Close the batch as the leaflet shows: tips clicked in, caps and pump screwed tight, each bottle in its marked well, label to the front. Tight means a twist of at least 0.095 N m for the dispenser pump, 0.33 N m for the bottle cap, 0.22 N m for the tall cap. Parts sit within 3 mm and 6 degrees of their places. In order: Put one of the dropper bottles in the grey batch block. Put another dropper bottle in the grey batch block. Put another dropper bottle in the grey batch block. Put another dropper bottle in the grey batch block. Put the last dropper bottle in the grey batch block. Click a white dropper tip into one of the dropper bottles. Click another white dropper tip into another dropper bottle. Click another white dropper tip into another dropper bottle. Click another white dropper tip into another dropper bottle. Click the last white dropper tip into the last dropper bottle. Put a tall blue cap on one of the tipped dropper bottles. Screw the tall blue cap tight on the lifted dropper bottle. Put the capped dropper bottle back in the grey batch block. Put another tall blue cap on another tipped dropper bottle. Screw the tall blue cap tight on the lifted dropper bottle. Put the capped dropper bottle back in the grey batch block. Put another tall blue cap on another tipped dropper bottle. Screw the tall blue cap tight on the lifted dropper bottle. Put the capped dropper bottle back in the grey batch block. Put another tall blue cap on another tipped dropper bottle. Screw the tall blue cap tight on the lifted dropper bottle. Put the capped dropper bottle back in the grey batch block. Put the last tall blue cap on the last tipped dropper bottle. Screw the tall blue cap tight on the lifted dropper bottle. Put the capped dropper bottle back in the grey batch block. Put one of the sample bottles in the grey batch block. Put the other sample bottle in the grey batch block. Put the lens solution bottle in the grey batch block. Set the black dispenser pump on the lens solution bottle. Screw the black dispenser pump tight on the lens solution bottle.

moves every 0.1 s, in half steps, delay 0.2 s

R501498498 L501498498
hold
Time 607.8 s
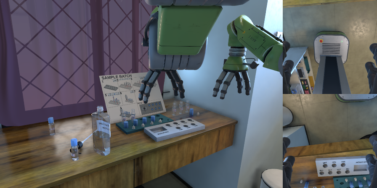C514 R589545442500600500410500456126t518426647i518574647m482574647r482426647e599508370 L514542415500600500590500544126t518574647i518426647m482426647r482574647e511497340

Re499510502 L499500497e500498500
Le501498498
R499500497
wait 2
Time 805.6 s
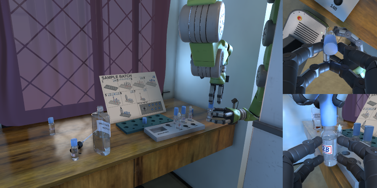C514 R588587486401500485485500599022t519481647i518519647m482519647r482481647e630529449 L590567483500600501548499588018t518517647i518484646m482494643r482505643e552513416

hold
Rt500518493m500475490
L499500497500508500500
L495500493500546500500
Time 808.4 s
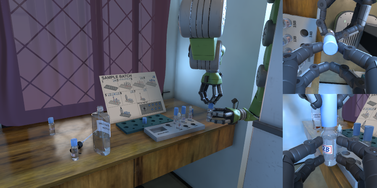C514 R588587486401500485485500599019t519483646i518517646m482517647r482483646e630529449 L582567483501600499560499420017t519517647i518484646m482494643r482505643e549506413

Rt500501499i500496498m500496498r500503498 Li501524490
Rt500491500i500509500m500509500r500491500 Li502524490
Rt500489500i500512500m500512500r500488500 Li502524490
Rt500489500i500513501m500513500r500488500 Li502524490
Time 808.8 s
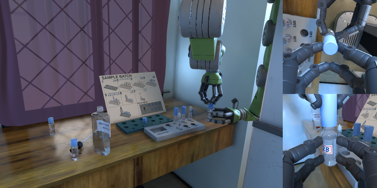C514 R588587486401500485485500599020t519482647i518518646m482518647r482482647e630529449 L582567483501600499560499420017t519517647i518484646m482494643r482505643e549506413

Rt500495500i500507500m500507500r500493500 Li502524489
Ri500502500m500502500r500498500 Li502524489
Rt500501500m500499500 Li502524489
Rr500501500 Li502524489
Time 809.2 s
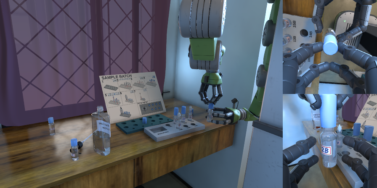C514 R588587486401500485485500599044t519470647i518530647m482530647r482470646e630529449 L582567483501600499560499420017t519517647i518484647m482494643r482505643e549506413

Li502524489
Li502524489
Li502524489
Li502524489
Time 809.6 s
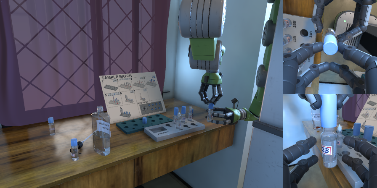C514 R587587486401500485485500599043t519471647i518530646m482529647r482471646e630529449 L582567483501600499560499420017t519517647i518484647m482494643r482505643e549506413

Li502524489
Li502524489
Li502524489
Li502524489
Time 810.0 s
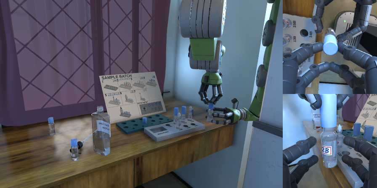C514 R588587486401500485485500599043t519471647i518530646m482529647r482471646e630529449 L582567483501600499560499420017t519517647i518484647m482494643r482505643e549506413

Li502524489
Li502524489
Li502524489
Li502524489
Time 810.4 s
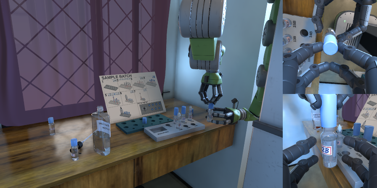C514 R588587486401500485485500599043t519471647i518530646m482529647r482471646e630529449 L582567483501600499560499420017t519517647i518484647m482494643r482505643e549506413

Li502524489
Li502524489
Li502524489
Li502524489
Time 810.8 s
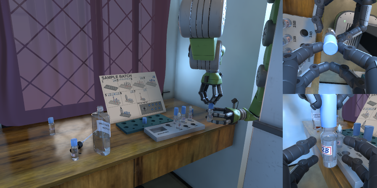C514 R588587486401500485485500599043t519471647i518530646m482529647r482471646e630529449 L582567483501600499560499420017t519517647i518484647m482494643r482505643e549506413

Li502524489
Li502524489
Li502524489
Li502524489
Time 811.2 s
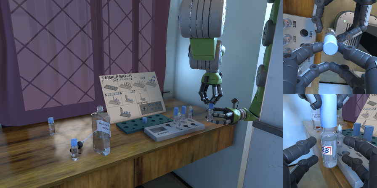C514 R588587486401500485485500599043t519471647i518530646m482529647r482471646e630529449 L582567483501600499560499420017t519517647i518484647m482494643r482505643e549506413

Li502524489
Li502524489
Li502524489
Li502524489
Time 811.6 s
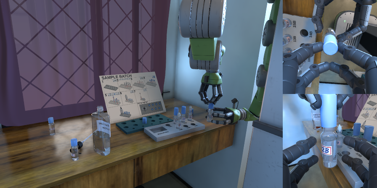C514 R588587486401500485485500599043t519471647i518530646m482529647r482471646e630529449 L582567483501600499560499420017t519517647i518484647m482494643r482505643e549506413

Li502524489
L501498498i502524489
L502498501i502524489
L502498501i502524489
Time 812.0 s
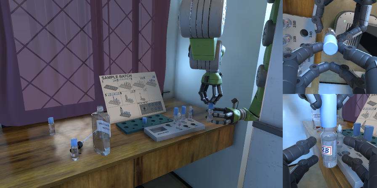C514 R588587486401500485485500599043t519471647i518530646m482529647r482471646e630529449 L582567483501600499560499420017t519517647i518484647m482494643r482505643e549506413

Li502524489
L501498498i502524489
Li502524489
Li502524489
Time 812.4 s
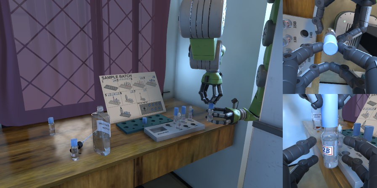C514 R588587486401500485485500599043t519471647i518530646m482529647r482471646e630529449 L582567483501600499560499420017t519517647i518484647m482494643r482505643e549506414

Li502524489
Li502524489
Li502524489
Li503524489
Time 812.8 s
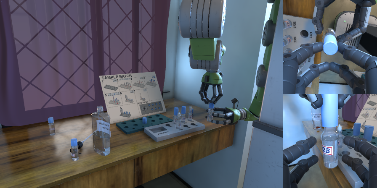C514 R588587486401500485485500599043t519471647i518530646m482529647r482471646e630529449 L582567483501600499560499420017t519517647i518484647m482494643r482505643e549506414

Li503524490
Li503524490
Li503524489
Rt500503500i500497500m500497500r500503500 Li503524489
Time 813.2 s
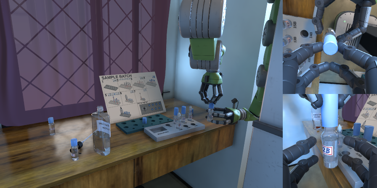C514 R588587486401500485485500599043t519471647i518530646m482529647r482471646e630529449 L582567483501600499560499420017t519517647i518484647m482494643r482505643e549506414

Rt500509500i500492500m500491500r500509500 Li503524489
Rt500512500i500489500m500488500r500512500 Li503524489
Rt500512500i500489500m500488500r500512500 Li503524489
Rt500505500i500489500m500495500r500506500 Li503524489
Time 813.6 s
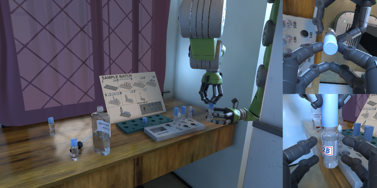C514 R588587486401500485485500599037t519474647i518527646m482526647r482473646e630529449 L582567483501600499560499420017t519517647i518484647m482494643r482505643e549506414

Rt500502499i500499499m500497499r500502499 Li503524489
Rt500508497i500490496m500488495r500510496 Li503524489
Rt500514494i500482492m500479491r500519492 Li503524489
Rt500517493i500477491m500476490r500523490 Li503524489
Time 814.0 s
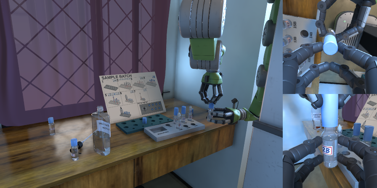C514 R588587486401500485485500599023t519481647i518520648m482520648r482480647e630529449 L582567483501600499560499420017t518517647i518484647m482494643r482505643e549506414

Rt500517493i500477491m500476490r500524490 Li503524489
Rt500517493 Li503524489
Li503524489
Li503524489
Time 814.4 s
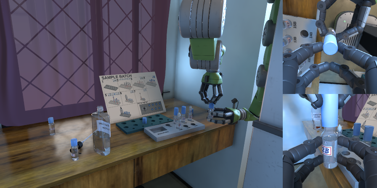C514 R587587486401500485485500599021t519482647i518519646m482518646r482482646e630529449 L582567483501600499560499420017t518517647i518484647m482494643r482505643e549506414

Li503524489
Li503524489
Li503524489
Li503524489
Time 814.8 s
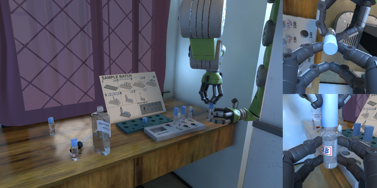C514 R587587486401500485485500599021t519482647i518519646m482518646r482482646e630529449 L582567483501600499560499420017t518517647i518484647m482494643r482505643e549506414

Li503524489
Li503524489
Li503524489
Li503524489
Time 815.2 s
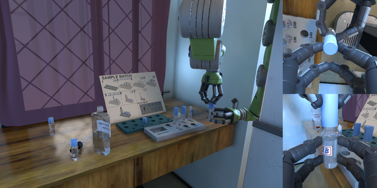C514 R587587486401500485485500599021t519482647i518519646m482518646r482482646e630529449 L582567483501600499560499420017t518517647i518484647m482494643r482505643e549506414

Li503524489
Li503524489
Li503524489
Lt500489496i502516494m500509496r500491496
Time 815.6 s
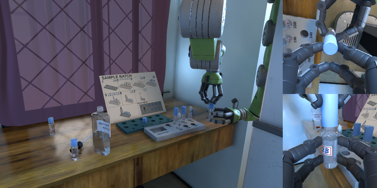C514 R587587486401500485485500599021t519482647i518519646m482518646r482482646e630529449 L582567483501600499560499420017t518517647i518484647m482494643r482505643e549506414

Lt500497499i501504499m500502499r500498499
Lt500501500i500499500m500499500r500501500
Lt500501500i500499500m500499500r500501500
Lt500502500i500498500m500498500r500502500
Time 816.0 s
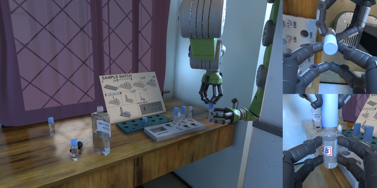C514 R587587486401500485485500599021t519482647i518519646m482518646r482482646e630529449 L582567483501600499560499420018t518517647i518483647m482494643r482505643e549506414

Lt500502500i500498500m500498500r500502500
Lt500507499i500494499m500490501r500511501
Lm500487502r500514502
Lt500504500m500487503r500514503
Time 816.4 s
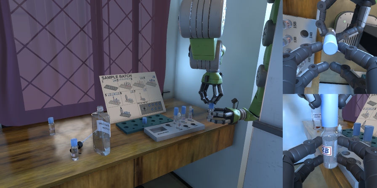C514 R588587486401500485485500599021t519482647i518519646m482518646r482482646e630529449 L582567483501600499560499420023t518520647i518481647m482491643r482508643e549506414

Li500498500m500491502r500509502
Lr500505501
hold
L500500496500488500500r500502500
